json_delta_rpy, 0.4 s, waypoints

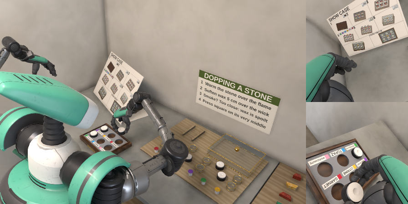R 463 102 105, 0 -1 -100, -27 96 0, 34, tips 15 22 124, 24 70 125, 6 71 125, -10 42 56, -22 42 51. L 331 462 325, 0 0 -100, -100 0 0, 96, tips 15 12 123, 21 -106 124, 4 -106 125, -13 -107 122, -28 -104 102. Base. Camera -309 -637 932, 69 49 -53, 59 -81 1

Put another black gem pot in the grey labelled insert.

{"right": {"position": {"x": -49.8, "y": 76.0, "z": -12.7}, "rotation": {"roll": 0.4, "pitch": -0.1, "yaw": 8.9}, "grip": 0.19, "thumb": {"thumb_x": 1.0, "thumb_y": 13.0, "thumb_z": -2.5}, "index": {"index_x": -0.7, "index_y": -6.4, "index_z": -1.7}, "middle": {"middle_x": -0.2, "middle_y": -5.7, "middle_z": -2.1}, "ring": {"ring_x": 0.0, "ring_y": 1.0, "ring_z": -1.0}, "little": {"little_x": 0.6, "little_y": -0.4, "little_z": 0.2}}, "left": {"position": {"x": 0.0, "y": 0.2, "z": -0.1}, "rotation": {"roll": -0.1, "pitch": 0.0, "yaw": 0.0}}}
